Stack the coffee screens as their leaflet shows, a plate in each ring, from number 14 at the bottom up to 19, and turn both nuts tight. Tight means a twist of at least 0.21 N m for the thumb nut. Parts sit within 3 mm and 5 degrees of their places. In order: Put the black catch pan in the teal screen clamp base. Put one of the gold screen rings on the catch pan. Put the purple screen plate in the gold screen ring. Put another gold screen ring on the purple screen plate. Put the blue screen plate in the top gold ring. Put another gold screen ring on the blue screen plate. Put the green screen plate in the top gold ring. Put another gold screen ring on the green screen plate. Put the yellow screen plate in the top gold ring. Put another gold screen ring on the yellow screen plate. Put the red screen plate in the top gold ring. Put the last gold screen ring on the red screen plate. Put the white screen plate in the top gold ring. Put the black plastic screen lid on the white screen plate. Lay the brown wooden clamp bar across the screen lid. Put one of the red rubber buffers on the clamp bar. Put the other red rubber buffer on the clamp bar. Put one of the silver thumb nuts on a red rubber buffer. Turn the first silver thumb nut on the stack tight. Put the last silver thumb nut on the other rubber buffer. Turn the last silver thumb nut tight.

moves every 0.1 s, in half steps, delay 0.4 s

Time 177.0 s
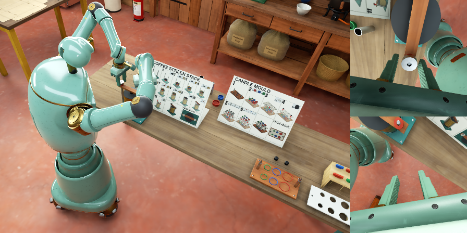C547 R479750516500600500596500527040e481698444 L442768559500600500456500410041e405686615

L498498499498390499460e498498499
L498500499500432500500
L499500502500474500500
hold
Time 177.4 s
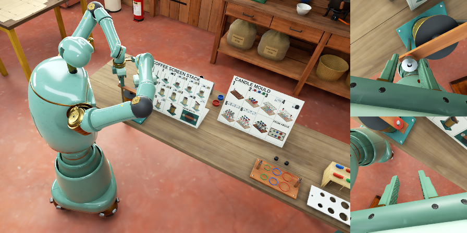C547 R479750516500600500596500527040e481698444 L442768559500600500543500410041e405685615

L499500502500508500500
L499500502500550500500
L499500502502594501500
L499500502502614501500
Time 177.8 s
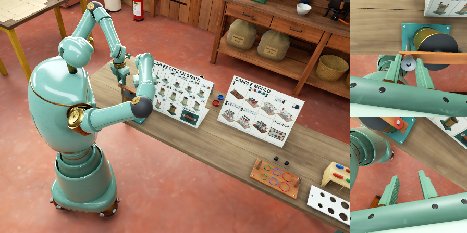C547 R479750516500600500596500527040e481698444 L441767559500600500576500435029e404684614

L499500502502618501500
L499500502502620501500
L499500502503618500500
L499500502501618498500
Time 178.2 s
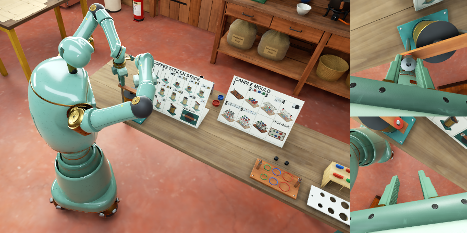C547 R479750516500600500596500527040e481698444 L442768559500600500540500408029e406689617

L499500502500618500500
L499500502503616500500e520552513
L499500502503618500500
L500500500503616500500
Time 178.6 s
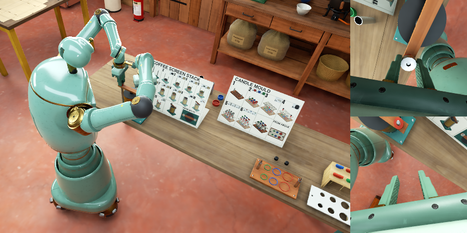C547 R479750516500600500596500527040e481698444 L441768559500600500455500411029e410699622

L500500500501618498500
L500500500500618500500
L500498500500616500500
L500498500501618498500e516554502
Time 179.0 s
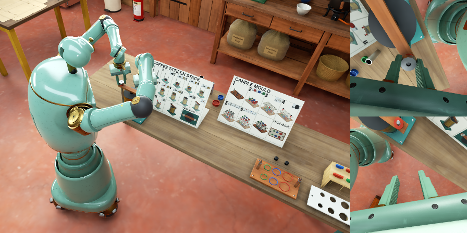C547 R479750516500600500596500527040e481698444 L441768559500600500406500467029e414710625

L500498500501616498500
L500498500501616498500
L500498500501618498500
L500498500501616498500
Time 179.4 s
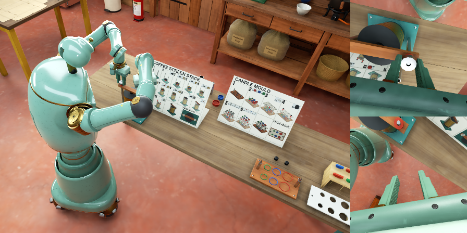C547 R479750516500600500596500527040e481698444 L441768559500600500420500560029e417720626

L501498498501616498500e508518493
L501498498501616498500e501500498
L501498498501618498500e500498500
L501498498501618498500e500498500
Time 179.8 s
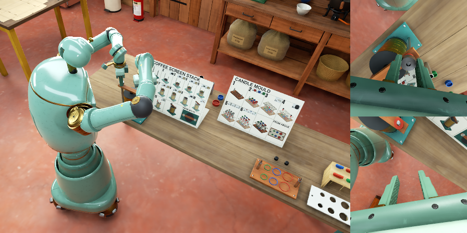C547 R479750516500600500596500527040e481698444 L441768559500600500484500599029e420730626

L501498498502618497500e501494498
L501498498502618497500e503502500
L501498498501618498500
L500498497501618498500
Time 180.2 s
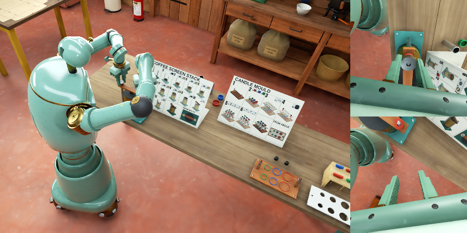C547 R479750517500600500596500527040e481698444 L441768559499600499573501568029e421733625

L500498497501608498500
L500498497500570497500
hold
L500498497498504499500
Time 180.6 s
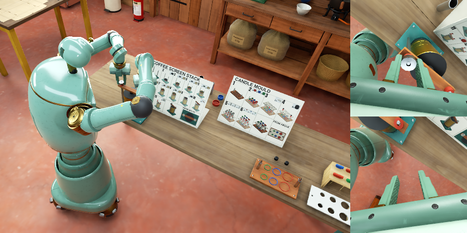C547 R479750516500600500596500527040e481698444 L441768559499600500599501488029e422735625

hold
hold
L498502499
L498504499500498500515
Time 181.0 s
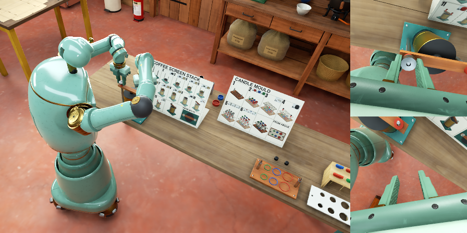C547 R479750516500600500596500527040e481698444 L441768559500600500586500449029e423740623

L498504499500498500512
L498502499498500499500
hold
L500498500500492500500
L500500500500452500500
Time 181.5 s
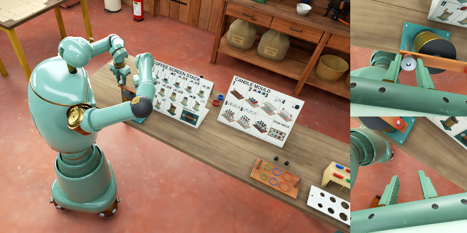C547 R479750516500600500596500527040e481698444 L441768559500600501586501448042e423740623

L500500500498412499500
L498498499498392499500
L498498499498388499500e488458509
L498498499497386500500
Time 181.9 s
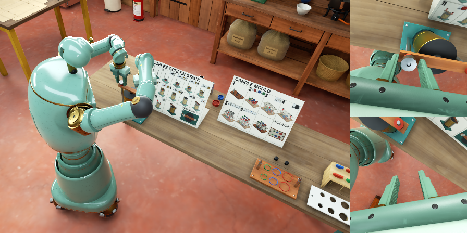C547 R479750516500600500596500527040e481698444 L441769559500600500587500450041e423740623

L500498500497388500500
L499498502500388500500
L499498502500388500500
L498498499498390499500
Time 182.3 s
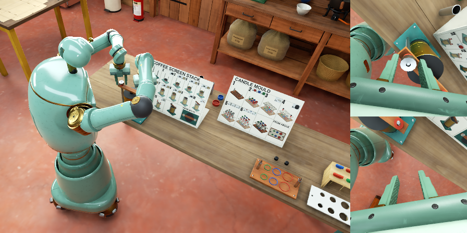C547 R479750516500600500596500527040e481698444 L442769559500600500599500511041e421732625

L500498500498386499500
L500498500497388500500
L500498500497390500500
L497498500500388500500
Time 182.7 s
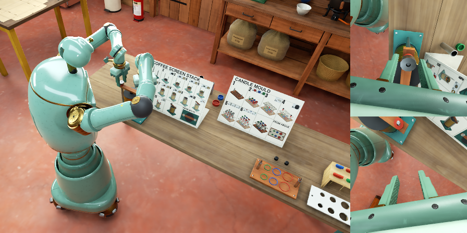C547 R479750516500600500596500527040e481698444 L441769559500600500550500587041e418722626

L499498502500388500500
L500498500498390499500
L500498500498390499500
L497498500500388500500
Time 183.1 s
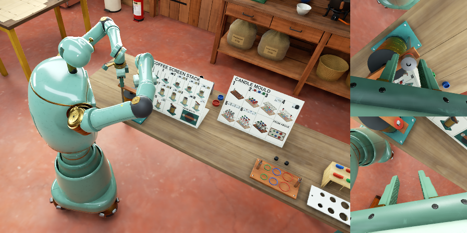C547 R479750516500600500596500527040e481698444 L442769559500600500468500595041e415712626

L497498500499388502500
L498498499497386500500
L500498500498388499500
L499498502500388500500
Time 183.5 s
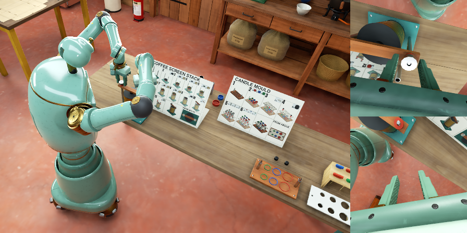C547 R479750516500600500596500527040e481698444 L442768559500600500413500549041e411702624

L497498500500386500500
L500498500500388500500e484460475
L500498500498390499500e493482487
L500498500498388499500e498498499
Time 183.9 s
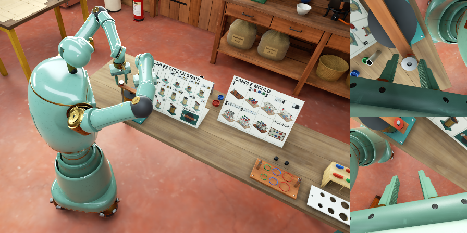C547 R479750516500600500596500527040e481698444 L442768559500600500409500459041e408693620

L499500502498390499500e500504503
L498500499498388499500e500504503
L498498499498386499500e500502503
L498498499498388499500e502502501
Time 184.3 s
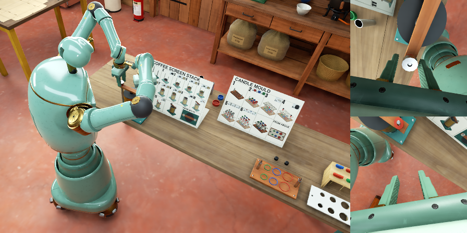C547 R479750516500600500596500527040e481698444 L442768559500600500470500405041e405685615

L500498500498394499460e497494495
L499500502500434500500
hold
L497498500500498500500
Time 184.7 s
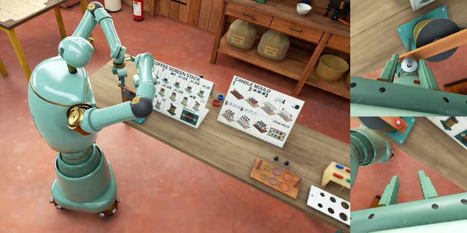C547 R479750516500600500596500527040e481698444 L442768559500600500550500413041e405686615

L497498500500508500500
L498498499500548500500
L498498499500590500500
L497498500502610501500
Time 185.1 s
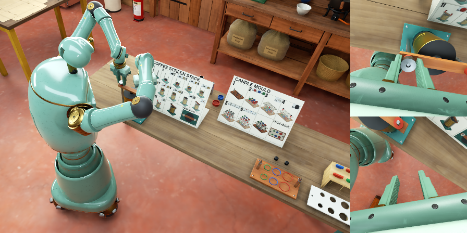C547 R479750516500600500596500527040e481698444 L442768559500600500586500449029e404684614

L497498500502614501500
L497498500502614501500
L496498502502614501500
L496498502502616501500
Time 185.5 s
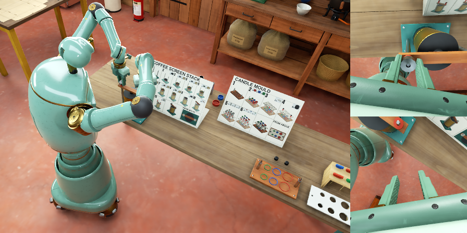C547 R479750516500600500596500527040e481698444 L442768559500600500565500424029e406688617

L496498502502614501500
L496498505503612500500
L496498505503614500500
L499498504503614500500
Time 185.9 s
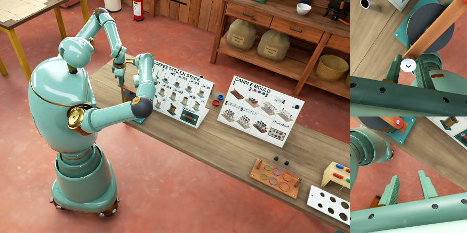C547 R479750516500600500596500527040e481698444 L442768559500600500487500401029e410698622

L499498504503614500500e515550510
L499498504503614500500
L501498506503616500500
L501498506503614500500
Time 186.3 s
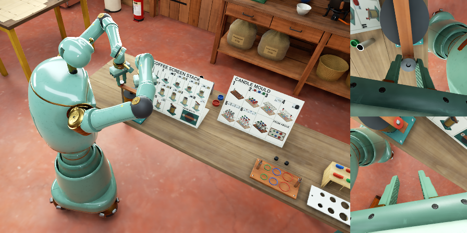C547 R479750516500600500596500527040e481698444 L442768559500600500418500443029e413708625

L502498504501614498500
L502498504501614498500e515550497
L502498504502616497500
L503498502502612497500
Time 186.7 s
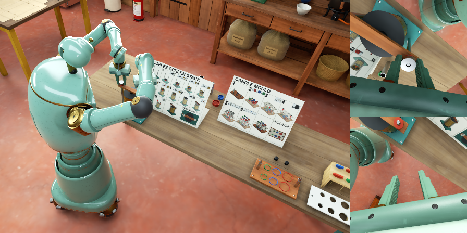C547 R479750516500600500596500527040e481698444 L441768559500600499401500513029e417718626

L503498502501612498500
L503498502501616498500e507522495
L504498501501614498500e502506501
L504498501501612498500e501498498
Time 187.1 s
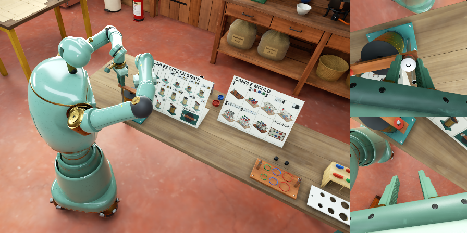C547 R479750516500600500596500527040e481698444 L441768559499600499444500583029e420728626

L504498501502614497500e501498498
L503498500502616497500e501498498
L503498500501616498500e501498498
L502498497500616497500
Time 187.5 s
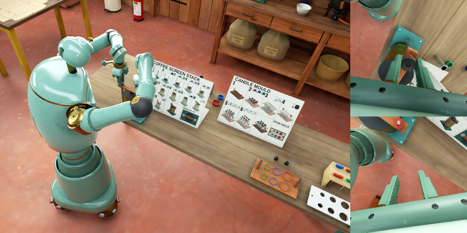C547 R479750516500600500596500527040e481698444 L441768559499600500533501594029e421733625

L502498497500614497500
L501498498500612497500
L500498497500606497500
L500498497500568497500
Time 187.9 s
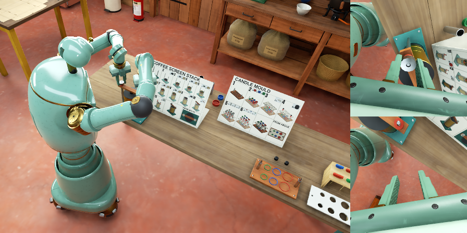C547 R479750517500600500596500527040e481698444 L441768560499600500592501538029e421733625

L500498497500526497500
hold
hold
L498502499
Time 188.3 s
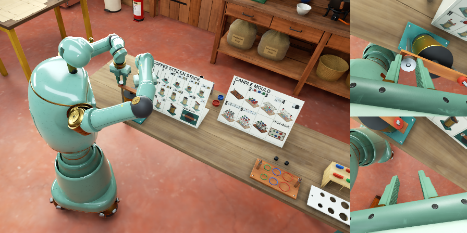C547 R479750516500600500596500527040e481698444 L442768560499600500591501459029e423740623

L498504499498500499514
L498504499498500499512
hold
L498500499
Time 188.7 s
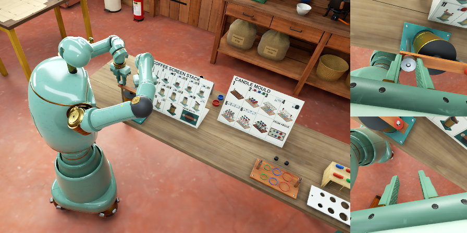C547 R479750516500600500596500527040e481698444 L442768560500600500586500449029e424741623

L498500499500492500500
L498498499500452500500
L500498500500408500500
L500498500500386500500
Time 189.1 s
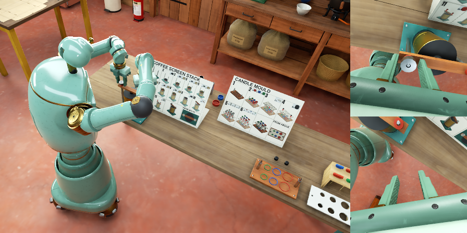C547 R479750516500600500596500527040e481698444 L442769559500600500586500449041e423742623

L500498500498380499500
L500498500498382499500
L498498499497382500500e487458507
L498498499497382500500
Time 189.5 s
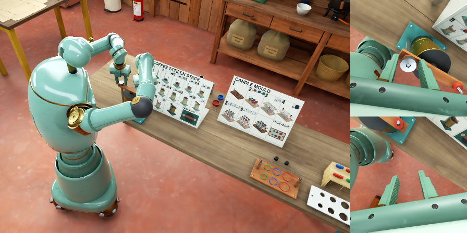C547 R479750516500600500596500527040e481698444 L442769559500600500600500492041e422738624

L500498500498380499500
L499496502498382499500
L497496500498380499500
L498498499500380500500
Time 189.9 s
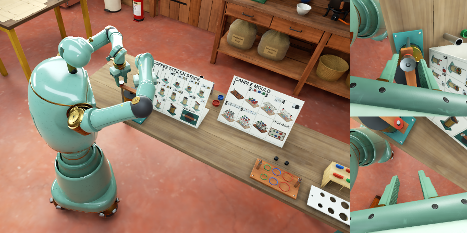C547 R479750516500600500596500527040e481698444 L442769559500600500577500564041e420728626

L500498500499380502500
L500498500497384500500
L499498502498382499500
L497498500500382500500
